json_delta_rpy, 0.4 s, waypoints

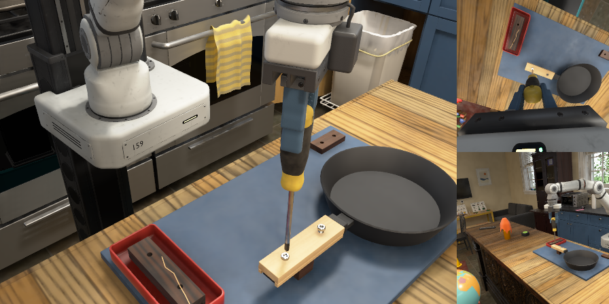R 672 -169 254, 1 -1 -100, -36 93 -1, 31. Camera 896 -503 508, -57 59 -58, 72 70 0

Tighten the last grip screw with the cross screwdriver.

{"arm": {"position": {"x": 1.7, "y": 6.9, "z": 6.3}, "rotation": {"roll": -0.1, "pitch": 0.6, "yaw": 48.9}, "grip": 0.20}}
